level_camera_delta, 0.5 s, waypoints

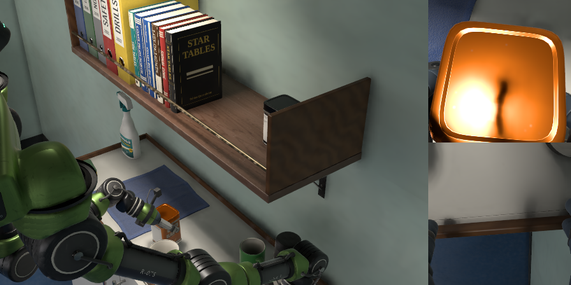R 157 1228 1010, 0 100 0, 82 0 57, 126, tips 0 -75 146, 12 74 147, -12 74 147. L -179 1174 1402, 45 76 48, 72 1 -69, 67, tips 0 42 145, 12 -41 146, -12 -42 146. Camera 2173, -1 53 85, 100 2 0

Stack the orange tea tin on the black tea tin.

R500500500500500500500 L525361462501510502485t500463490i500532493m500532494
